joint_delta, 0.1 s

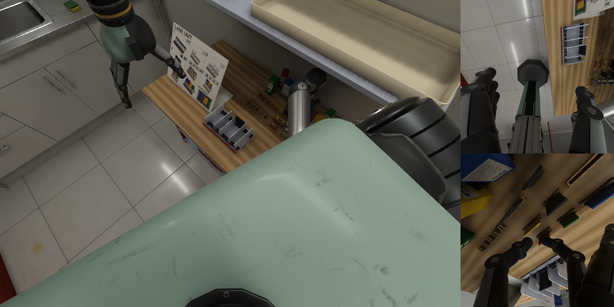R joints 10 10 38 89 45 -104 128, 409 -552 116, 12 7 -99, -85 52 -6, 14, tips 0 -17 145, 23 103 129, 0 15 146, -23 100 132. L joints 130 3 -110 92 -71 39 -91, 484 -39 503, 0 0 -100, 0 -100 0, 126, tips 0 76 145, 23 -74 147, 0 -74 147, -23 -74 147. Torso joints 917. Base. Head -31 66. Camera 106 -33 820, 35 -21 -91, -52 -86 0

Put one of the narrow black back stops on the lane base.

R515529532456558488579501t500500500i500500500m500501500r500504496 B500500500
